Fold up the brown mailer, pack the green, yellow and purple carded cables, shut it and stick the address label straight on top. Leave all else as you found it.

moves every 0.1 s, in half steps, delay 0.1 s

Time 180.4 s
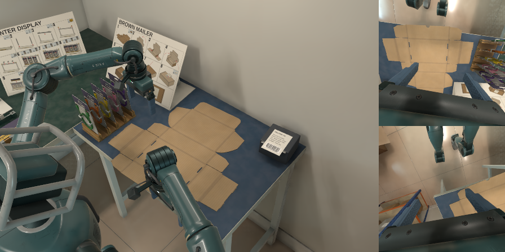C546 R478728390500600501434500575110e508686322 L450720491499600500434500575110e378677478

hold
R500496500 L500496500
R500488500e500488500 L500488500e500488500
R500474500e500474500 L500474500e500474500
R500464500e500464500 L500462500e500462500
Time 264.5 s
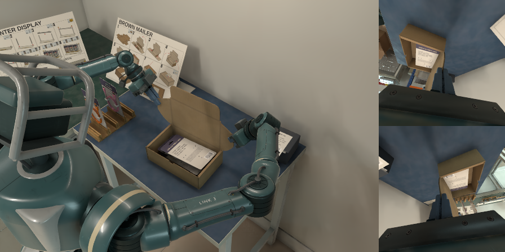C546 R528747470459579546425500434002e533689375 L461746520556579474542500591002e369699495

R476508481502558498500 L491504473502442498500e426484493
R478508485500550500500 L495504475502450498500
R481508490500542502500 L498504482500460498500
R483510490498536500500e495456505 L500504484500464498500
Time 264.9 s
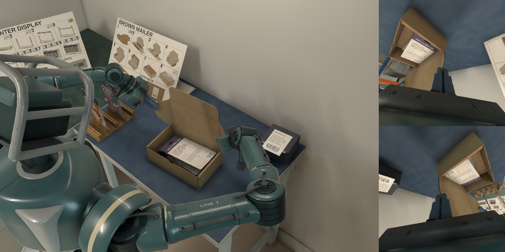C546 R523747467482577561405503468002e537679364 L459746514563578500504497600002e354697493

R483510490498536502500e498480502 L500504484500464498500
R481512492498536502500e500506502 L502504482498464500500
R481512494498536502500e504532496 L504504484498464500500
R477514493498542502500e504550502 L504506480500458498500
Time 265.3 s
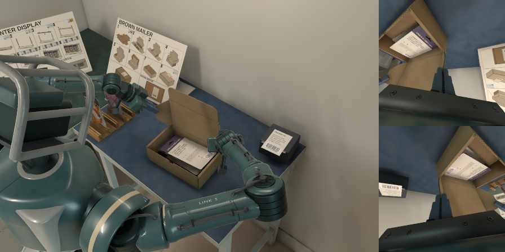C546 R520747466500576566400504495002e537674363 L459746510562576518476497597002e351697493

R473518493502550502500 L507508477503448494500
R470520494506556501500 L509510473503444492500
R470520496508556501500 L511510475501444490500
R472524497510552501500e481544554 L511512475504448486500
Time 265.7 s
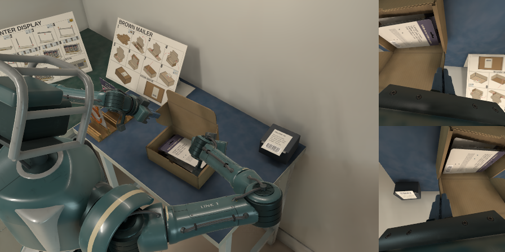C546 R513748465530569565408504539002e535687369 L461747504554570547437497578002e358705492

R474526495514546500500e478544554 L507514477508454485500
R479532493519536496500 L503520478512464481500
R481538488523526491500 L496526479517474478500
R486544484528518487500 L492530479523484477500
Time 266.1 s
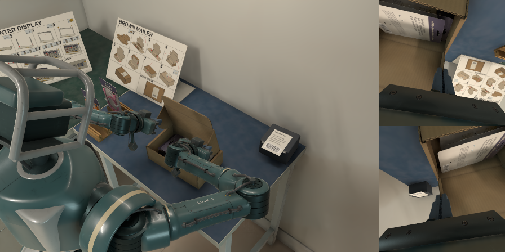C546 R508750464550557565421500561002e532695377 L462750499548558566419501559002e365714490

R490548483528508483500 L490534483527492477500e493540477
R494550483527502479500 L488536486531500479500e486534478
R498552484525498477500e480550502 L487538490532504482500e484532478
R502544486518496484500e484536500 L489530493524504487500
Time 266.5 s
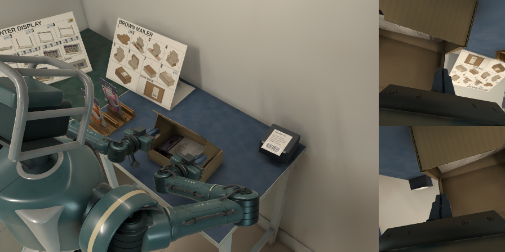C546 R504757460560530575422497563002e527708379 L459757495554531578417503556002e364723484

R505528495507500495500 L494514497511502495500
R506516499498502502500 L500504500
hold
hold
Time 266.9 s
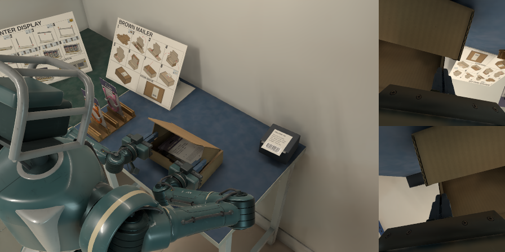C546 R503760459560520577421498562002e525713379 L458760494557521579419502558002e362727482

hold
hold
L502502504
hold
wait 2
